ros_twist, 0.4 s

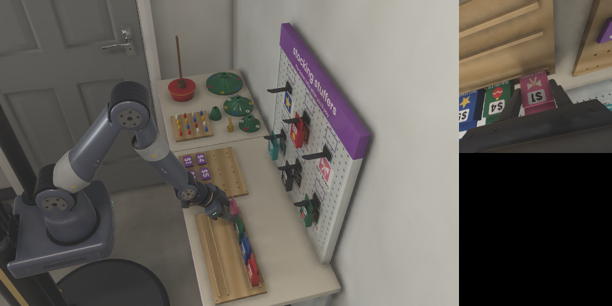R 559 -47 46, 64 -2 -77, 3 100 0, 55. Base. Camera 336 -869 1177, 18 68 -71, 97 -26 0

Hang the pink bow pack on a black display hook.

twist: {linear: {x: 0.003, y: 0.000, z: 0.035}, angular: {x: 0.00, y: 0.00, z: 0.00}}
gripper: {position: 0.053}
cmd_vel: {linear: {x: 0.000, y: 0.000}, angular: {z: 0.000}}
